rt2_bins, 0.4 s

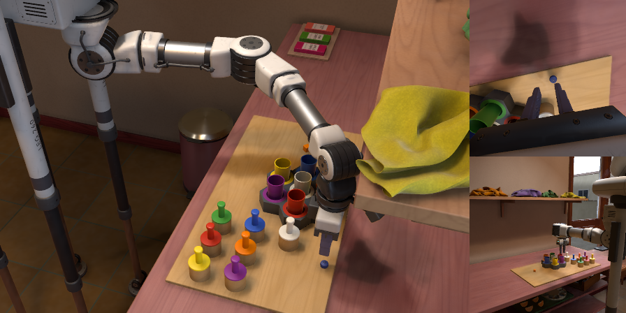R 842 -181 66, 0 0 -100, 1 -100 0, 28. Base. Camera 895 -938 888, -25 74 -62, 95 32 0

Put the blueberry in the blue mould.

0 129 122 117 128 128 128 191 128 128 128
